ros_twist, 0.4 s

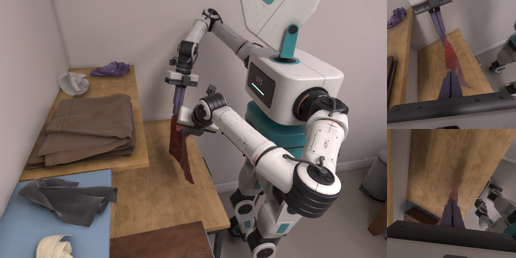R 420 -162 1049, 21 22 -95, -93 -25 -26, 2. L 413 36 1075, 15 -66 -74, -95 10 -28, 2. Base. Camera 546 756 1575, -18 -81 -55, -98 20 3

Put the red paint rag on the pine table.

right_twist: {linear: {x: 0.017, y: -0.028, z: 0.036}, angular: {x: -0.30, y: -0.20, z: -0.12}}
right_gripper: {position: 0.000}
left_twist: {linear: {x: 0.010, y: -0.010, z: -0.035}, angular: {x: -0.10, y: -0.06, z: 0.33}}
left_gripper: {position: 0.000}
cmd_vel: {linear: {x: 0.000, y: 0.000}, angular: {z: 0.000}}
